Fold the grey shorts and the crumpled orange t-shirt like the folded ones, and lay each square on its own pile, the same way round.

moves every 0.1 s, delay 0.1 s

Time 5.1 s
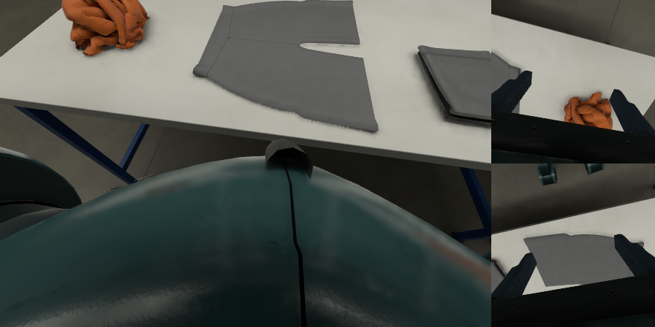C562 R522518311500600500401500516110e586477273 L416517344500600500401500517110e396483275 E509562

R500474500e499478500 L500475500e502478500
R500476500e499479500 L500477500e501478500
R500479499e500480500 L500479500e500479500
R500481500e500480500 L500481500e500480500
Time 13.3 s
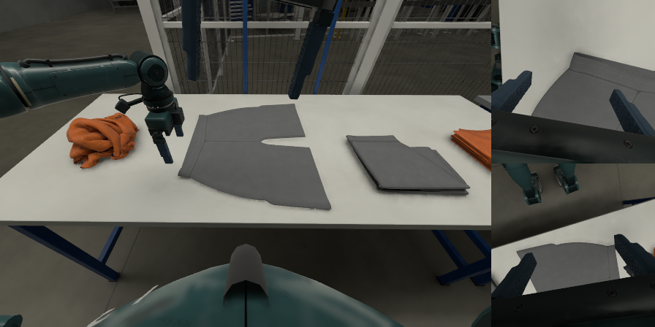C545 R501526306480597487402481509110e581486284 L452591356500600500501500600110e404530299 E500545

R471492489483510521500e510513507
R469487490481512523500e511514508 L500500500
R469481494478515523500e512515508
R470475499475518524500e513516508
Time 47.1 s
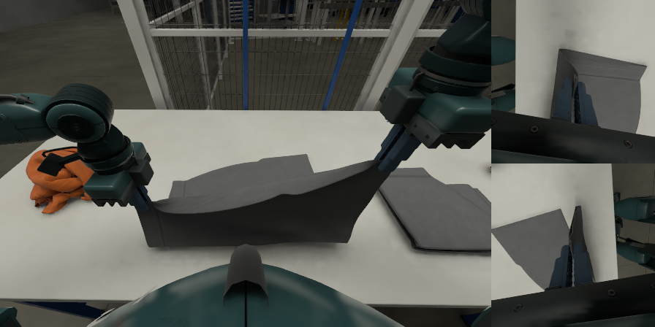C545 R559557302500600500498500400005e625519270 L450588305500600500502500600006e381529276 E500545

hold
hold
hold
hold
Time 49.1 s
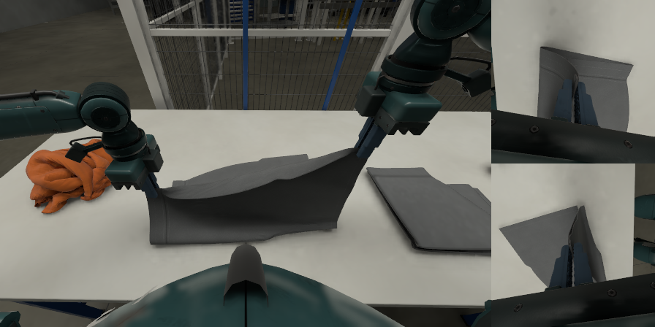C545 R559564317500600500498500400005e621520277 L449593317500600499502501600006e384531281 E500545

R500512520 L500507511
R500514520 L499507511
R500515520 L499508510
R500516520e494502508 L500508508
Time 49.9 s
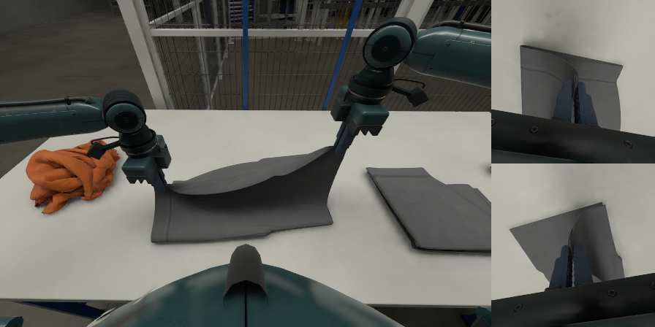C545 R559576333500600500498500400005e615525285 L449599326500600499502501600006e387534286 E500545

R499520518 L500508507
R500520518 L500508506
R500519518 L500508507
R500518517 L500508506
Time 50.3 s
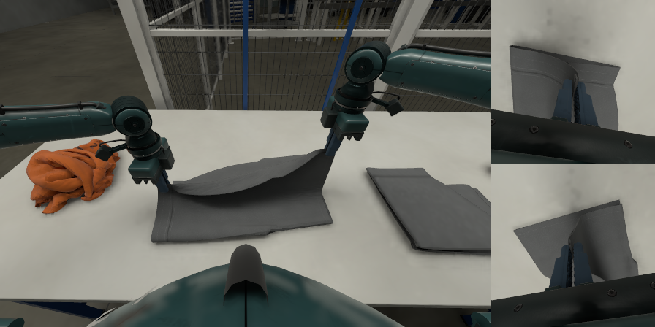C545 R559587342500600500499500400005e612529290 L449604329500600499502501600006e389535287 E500545

R499517516 L499508506
R500516515 L499507506
R500516514 L500507506
R500515513 L500506505
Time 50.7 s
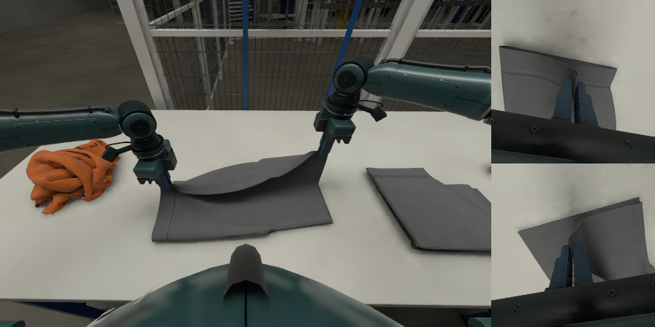C545 R558594349500600500499500400005e608533293 L449607331500600499502501600006e390536289 E500545

R499515513 L500506504
R499514512 L500506504
R500514511 L499505504
R500513511e492502505 L499505504
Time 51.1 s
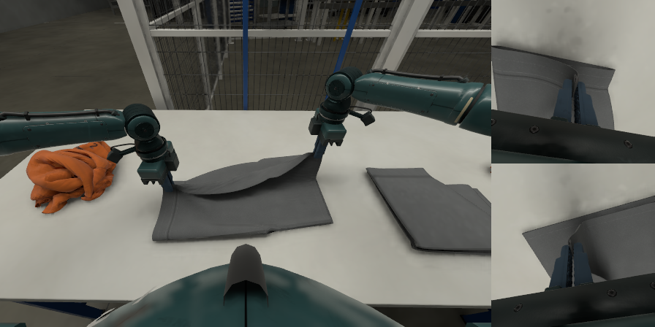C545 R558601355500600500499500400005e604536297 L449610334500600499502501600006e391538290 E500545

R500512510e492502505 L500505504
R500511510 L500505504e502500502
R500510509 L500504503e502498502
R500506505 L500502502
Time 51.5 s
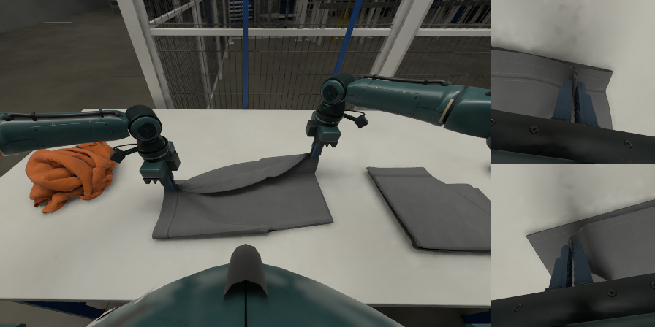C545 R558606360500600500499500400005e601537299 L449612336500600499502501600006e392538291 E500545

hold
R500500500
hold
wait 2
R500504504 L499502502
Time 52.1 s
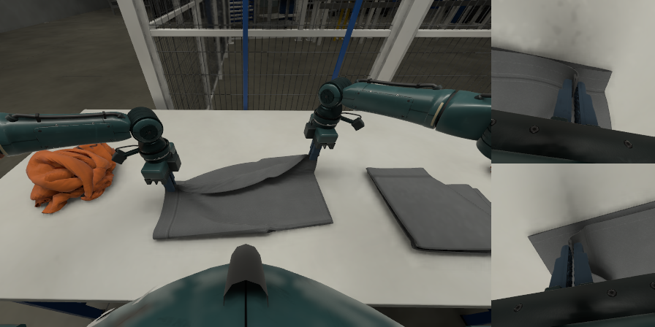C545 R558608361500600500499500400005e599538300 L449613336500600500502500600006e392538291 E500545

R500508507 L499504503
R500510509 L500506504
R500511511 L500506505
R500513513 L500507506
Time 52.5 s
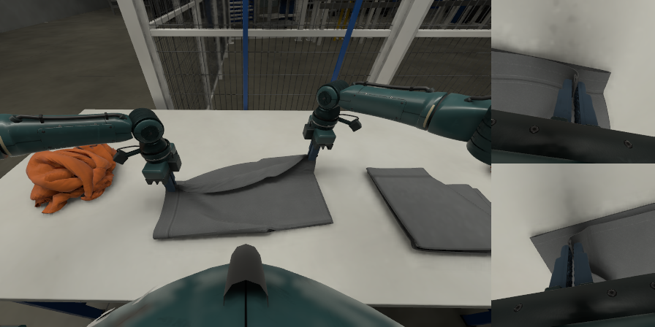C545 R558611363500600500499500400005e597540301 L449615337500600499502501600006e393539292 E500545

R500514513 L499507506
R500513512 L499507505
R500512511 L500506505
R500510510 L500505505
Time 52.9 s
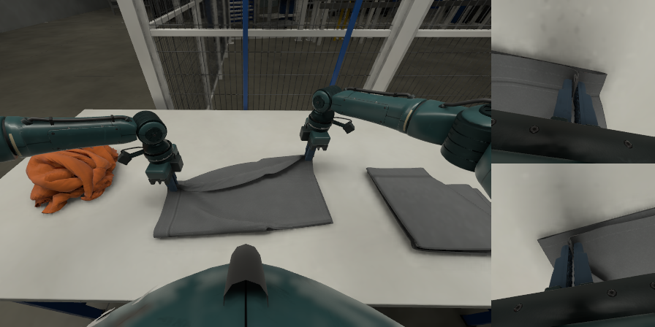C545 R558617369500600500499500400005e591545304 L449618340500600499502501600006e395541293 E500545

R500508508 L499504504
R500505505 L499503502
hold
hold
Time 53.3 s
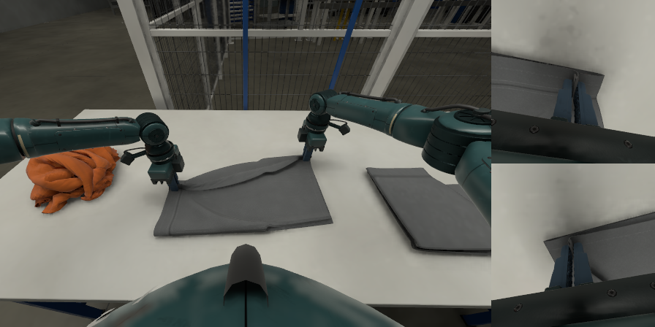C545 R558621372500600500499500400005e587547305 L449619341500600499502501600006e396542294 E500545

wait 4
R501500501501500500510 L500500500500500500510
R501500502501500500511 L500500501
R500500503502500500500 L500500502
R499500503502500500510 L500500502500500500510
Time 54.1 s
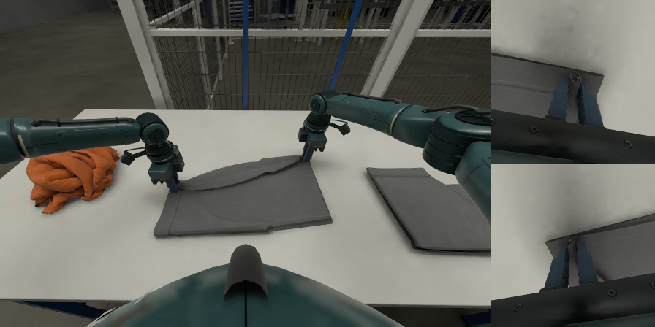C545 R559621373500600501499501400016e587547305 L449619342500600500501500600016e396542294 E500545

R500500504502500500500 L500500503
R500500505502500500512 L501500505500500500513
R499500506502500500500 L501500506
R500500508503500500506 L500500508500500500506
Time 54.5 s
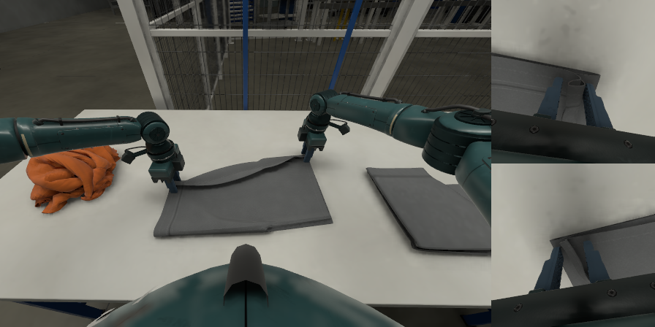C545 R558621375500600504499504400034e587547305 L449619343500600499501501600035e396542295 E500545

R500500510505500500500 L500500510
R499500513506500500500 L500500512
R500500517507500500500 L500499517
R500500520508500500503 L500499520500500500503
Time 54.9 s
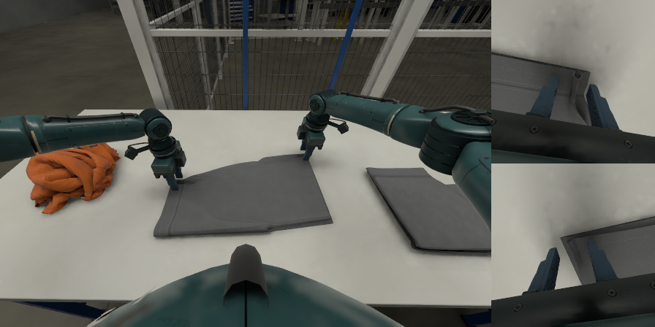C545 R558621379500599511499511401040e586548306 L449620347500600499501501600041e399543297 E500545

R500499519508500500500 L500499519
R500498516508500499500 L500499516
R500496511506500500500 L501497512e507497504
R500494507503500500504 L500494509501500500504e506496505
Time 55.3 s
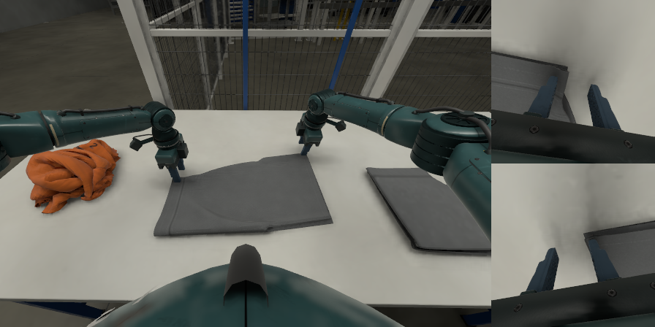C545 R558620387500597522499522403043e584549306 L449619355500600499501501600044e404544300 E500545

R501491505502500500500e500495501 L500491507e503495503
R500489504e499490501 L500489505
R500486503501500500500e500491501 L500486505500500500500
R500486502501500500500 L500487503
